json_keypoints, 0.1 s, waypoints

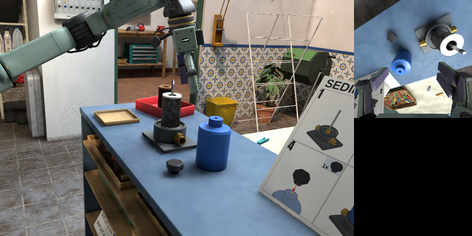R 659 -394 202, 18 -16 -97, 65 76 0, 108. Base. Camera 77 -919 371, 68 66 -32, 71 -70 7
{"arm": {"points": [637.3, -374.8, 318.0, 617.6, -442.5, 201.7, 700.4, -344.6, 201.4]}, "base": [0.0, 0.0, 0.000]}

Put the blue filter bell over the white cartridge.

{"arm": {"points": [655.2, -447.5, 289.3, 629.1, -513.1, 173.0, 721.4, -424.2, 172.8]}, "base": [-0.3, 0.3, 0.000]}
